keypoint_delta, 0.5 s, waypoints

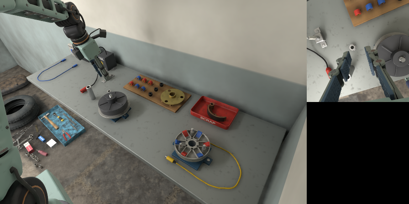R -269 452 695, 12 97 20, 69 6 -72, 36. Camera 588, -7 68 73, 99 10 0

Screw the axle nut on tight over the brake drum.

R500559552487508468465504452
